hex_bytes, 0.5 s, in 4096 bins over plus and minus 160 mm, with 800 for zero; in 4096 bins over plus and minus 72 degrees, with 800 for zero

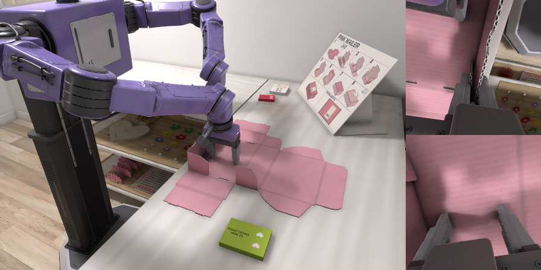R 52 519 762, 9 98 18, 89 0 -45, 69. L 29 491 876, 1 100 1, -89 0 45, 14. Base. Camera 1336, -1 50 87, 100 3 0

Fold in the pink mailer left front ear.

8008008008008008004277D17CF60A8027FD7D3778800800800
